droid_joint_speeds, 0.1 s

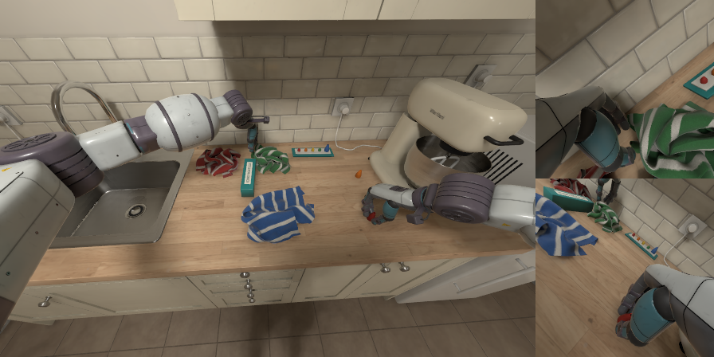R joints 62 95 -63 134 -131 41 -134, 504 -387 933, 0 1 -100, 98 22 0, 12, tips 21 38 153, 29 70 154, 6 72 154. L joints 102 26 -85 83 52 -64 53, 884 4 981, 1 0 -100, -98 17 -1, 34, tips 21 -31 153, 30 -85 154, 6 -86 154. Torso joints 484. Base. Head -5 45. Camera 195 -7 1450, 70 -6 -71, -9 -100 0

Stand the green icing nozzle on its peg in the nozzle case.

[0.04, 0.03, 0.09, 0.03, 0.15, 0.07, -0.08, 1.00, 0.000, 0.000, 0.000, 0.000, 0.000, 0.000, 0.000, 0.000, 0.000, -0.07, -0.02, -0.01, -0.03, -0.06, 0.05, 0.02, 0.71, 0.000, 0.000, 0.000, 0.000, 0.000, 0.000, 0.000, 0.000, 0.000, 0.000, 0.000, 0.000, 0.00, 0.00, 0.00]
